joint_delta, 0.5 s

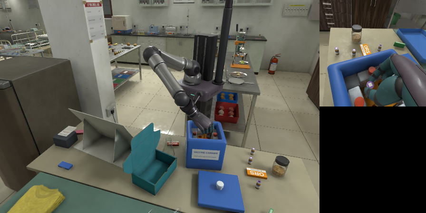R joints 15 67 64 100 -22 33 -32, 375 344 173, -41 7 -91, 15 99 1, 4, tips 16 33 124, 16 59 125, 6 45 63, -10 43 56, -22 41 51. Torso joints 649. Base. Camera 1186 744 793, -64 -60 -47, -68 73 -1

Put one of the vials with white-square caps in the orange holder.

R496510491499495491495496t501511497i502490496r500499501l501499501 B500500500
